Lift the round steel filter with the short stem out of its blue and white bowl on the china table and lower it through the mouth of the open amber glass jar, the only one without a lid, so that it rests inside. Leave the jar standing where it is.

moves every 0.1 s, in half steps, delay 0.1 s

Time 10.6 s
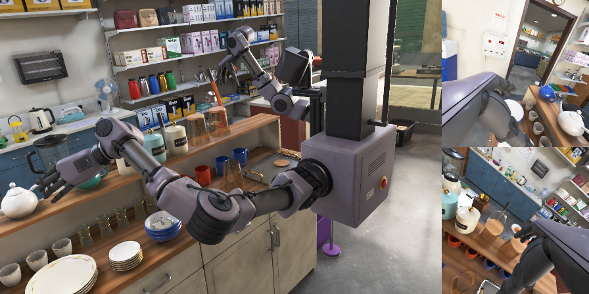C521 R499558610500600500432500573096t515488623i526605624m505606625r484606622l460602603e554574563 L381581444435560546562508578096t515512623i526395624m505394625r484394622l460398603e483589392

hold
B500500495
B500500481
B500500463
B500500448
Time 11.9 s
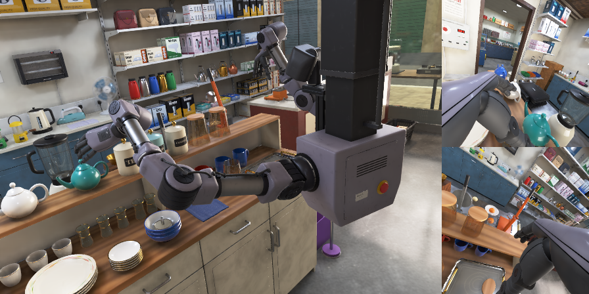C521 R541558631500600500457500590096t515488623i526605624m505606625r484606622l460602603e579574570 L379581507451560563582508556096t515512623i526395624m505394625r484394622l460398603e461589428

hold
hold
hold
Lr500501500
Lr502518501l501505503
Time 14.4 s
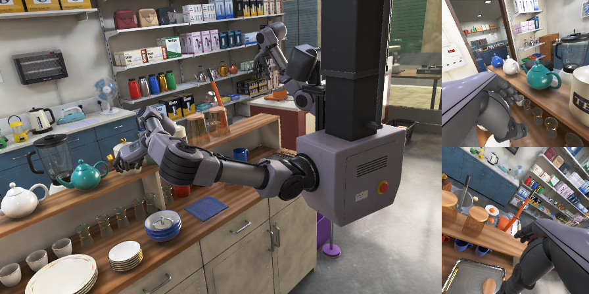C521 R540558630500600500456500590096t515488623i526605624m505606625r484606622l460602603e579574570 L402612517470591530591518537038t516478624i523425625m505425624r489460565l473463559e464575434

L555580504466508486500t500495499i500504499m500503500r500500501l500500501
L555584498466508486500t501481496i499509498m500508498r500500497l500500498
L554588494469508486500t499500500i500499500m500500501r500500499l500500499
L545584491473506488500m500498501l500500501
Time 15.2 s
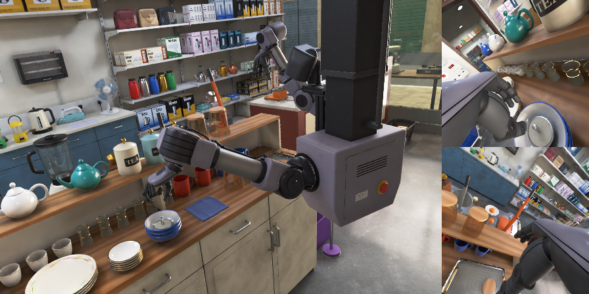C521 R540558630500600500456500590096t515488623i526605624m505606625r484606622l460602603e579574570 L423645514486599493596515522037t515479624i523427625m505427625r489460566l473463560e462568448

L508522497
L504510499499500499500
hold
hold
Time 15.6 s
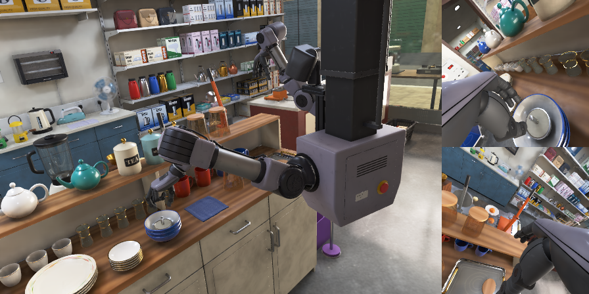C521 R540558630500600500456500590096t515488623i526605624m505606625r484606622l460602603e579574570 L425649513488599490597514521038t515480624i523427625m505427625r489460566l473463560e461569450

hold
L496504499t500496500i500503500m500503500
L491510497t500494500i500505500m500505500
L487520496m500505500
L487532496t500499500i500501500m500501500
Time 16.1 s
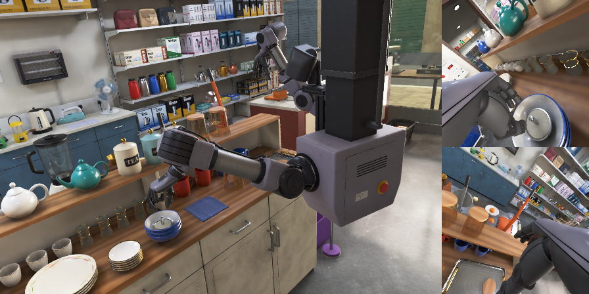C521 R540558630500600500456500590096t515488623i526605624m505606625r484606622l460602603e579574570 L423651512488599490597514521030t515476624i523430625m505431625r489460566l473463560e461570450

L489544497t501493499i500504499m500503499r500500499l500500499
L491550497t500499500i500502500m500501500r500500501l500500499
L496548499t500498500r500499500
L499540499t500493498i500504499m500504499r500500498l500500499
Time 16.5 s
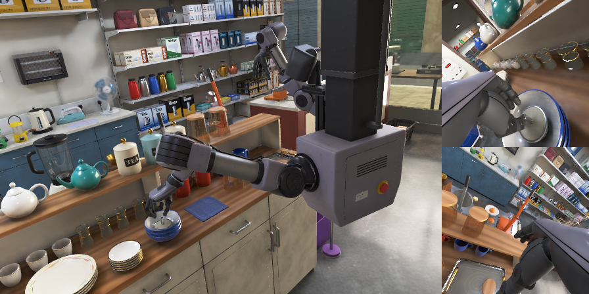C521 R540558630500600500456500590096t515488623i526605624m505606625r484606622l460602603e579574570 L421660512488599490597514521023t515472624i522434625m505433625r489460566l473463559e458574452

L500528500t500501500i500501500m500501500r500500499l500500501
L500516500i500499500r500500501l500500501
L500508500i500498501
Lr500500501
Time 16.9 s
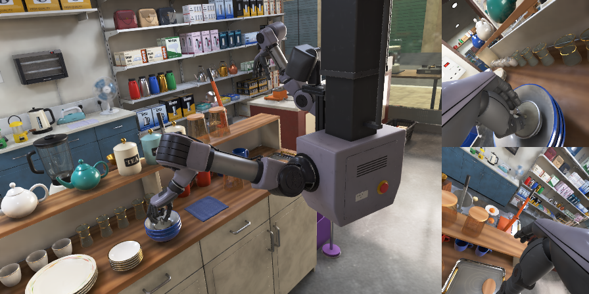C521 R540558630500600500456500590096t515488623i526605624m505606625r484606622l460602603e579574570 L421665512488599490597514521022t515472624i522434625m505434625r489460566l473463559e457575455

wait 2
Lt500497500i500504499m500503500
Lt500496500i499506499m500504500
Li500505500m500504500
Lt500496500i500503500m500505500
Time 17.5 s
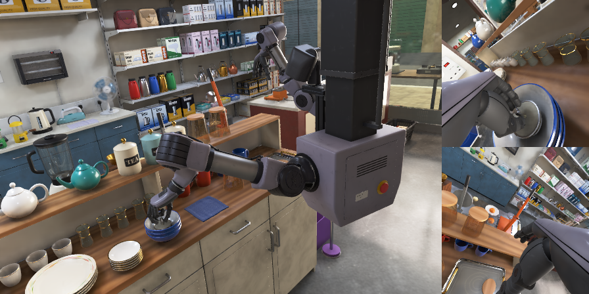C521 R540558630500600500456500590096t515488623i526605624m505606625r484606622l460602603e579574570 L421666512488599490597514521017t515470624i522438625m505437625r489460566l473463560e457575456

Li500503500m500504500
Lt500497500i500504500m500505500
Lt500502500i500504500m500505500
Lt500502500i500504500m500505500
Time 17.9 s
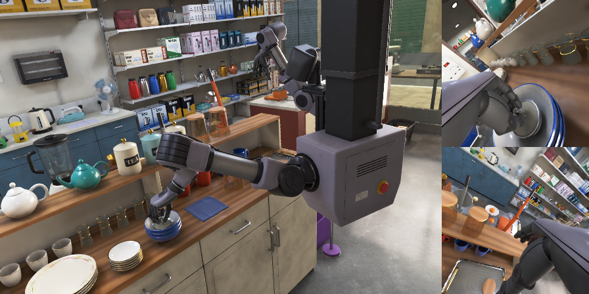C521 R540558630500600500456500590096t515488623i526605624m505606625r484606622l460602603e579574570 L421666512488599490597514521010t515467624i521442625m505442625r489460566l473463560e457575456

Li500504500m500505500
Li500504500m500505500
Li500505500
Lt500494499i500502499m500501499
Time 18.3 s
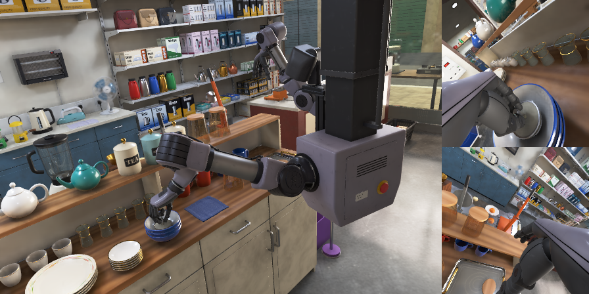C521 R540558630500600500456500590096t515488623i526605624m505606625r484606622l460602603e579574570 L421665512488599490597514521008t515470624i521446625m505448625r489460566l473463560e457575456

Lt501486496i500505497m500504497r500500497l500500498
Lt501484496i500505497m500504497
L500496500t502486496i499507497m500505497r500500497l500500497
L500490500t502486495i499510496m500506497r500500497
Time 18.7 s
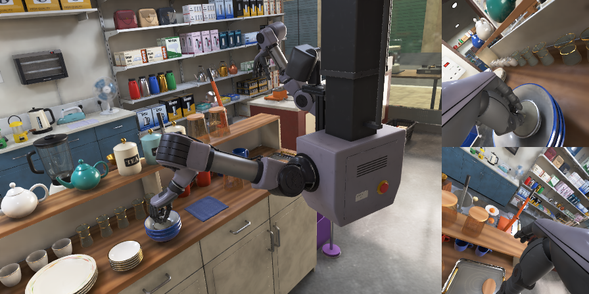C521 R540558630500600500456500590096t515488623i526605624m505606625r484606622l460602603e579574570 L421666512488599490597514521003t515466624i521445625m505450624r489460564l473463558e457575456

L500482500m500505497r500500497l500500498
L501470501t502485495i499512495m500506497r500500497l500500498
L501456504m500505498r500500497l500500498
L501442504
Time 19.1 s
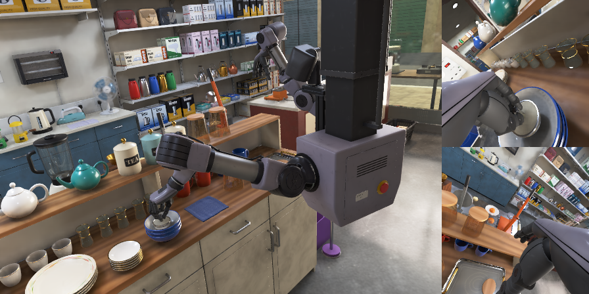C521 R540558630500600500456500590096t515488623i526605624m505606625r484606622l460602603e579574570 L421660512488599490597514521002t515465623i521445625m505452623r489460560l473463555e458574453

L504436507t502483494i499513495m500505498r500499497l500499498
L507434510t503480493i499515495m500506497l500499498
L510442513t503478492i499516494m500507496l500499498
L510452513t503478491i499516493r500499499l500499498
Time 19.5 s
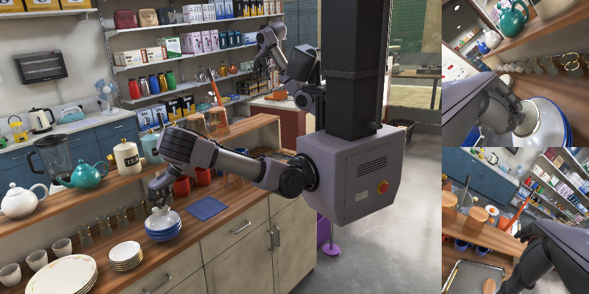C521 R540558630500600500456500590096t515488623i526605624m505606625r484606622l460602603e579574570 L423647514488599490597514521001t515465623i521445626m505452623r488459557l473462553e461569451

L509466511t503477491i499518492m500507496
L506478508m500504498r500499499l500499499
L503490506499500499500
Lt504478491i498520491m500501500l500499499
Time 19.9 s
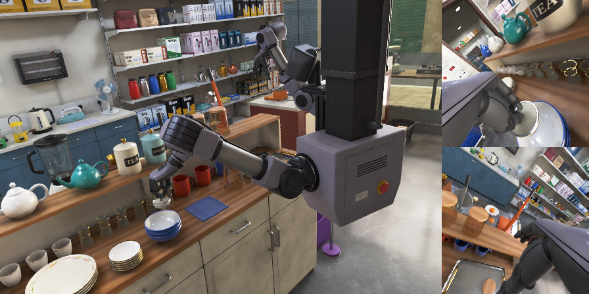C521 R540558630500600500456500590096t515488623i526605624m505606625r484606622l460602603e579574570 L424641516488599490597514521000t514463623i521445626m505456621r488458556l472461551e465562453

hold
hold
B500498499
Lm500500501r500499500 B501492497
